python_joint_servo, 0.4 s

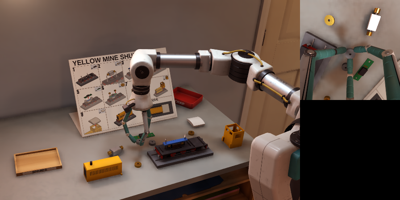R joints 102 6 -94 66 -83 90 -111, 585 112 44, -2 -1 -100, 99 -15 -2, 22, tips 0 -16 199, 15 8 199, -17 10 199. Torso joints 264. Camera -419 768 878, 72 -50 -48, -54 -84 5
arm.servo_j([1.784, 0.105, -1.638, 1.161, -1.449, 1.572, -1.940])
arm.gripper.move(0.022)
arm.move_thumb(0.000, -0.016, 0.199)
arm.move_index(0.015, 0.008, 0.199)
arm.move_middle(-0.017, 0.010, 0.199)
torso.move(0.264)

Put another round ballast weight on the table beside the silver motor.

arm.servo_j([1.737, 0.058, -1.660, 1.062, -1.483, 1.525, -1.992])
arm.gripper.move(0.007)
arm.move_thumb(0.000, -0.012, 0.198)
arm.move_index(0.012, 0.005, 0.198)
arm.move_middle(-0.012, 0.006, 0.197)
